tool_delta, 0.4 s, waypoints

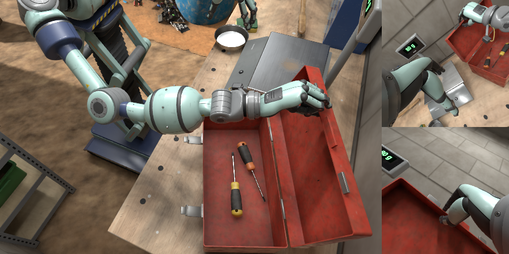R 273 482 337, 89 42 -18, 43 -90 1, 7, tips 15 30 124, 15 60 126, 6 43 74, -10 41 66. L 91 477 646, 0 100 0, -91 0 41, 96, tips 15 12 123, 21 -106 124, 4 -106 125, -13 -107 122. Camera 803, -3 85 52, 100 4 0

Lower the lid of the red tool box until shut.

R501500500500500500493t500508500i502491500m500500500r500500500 L500500500
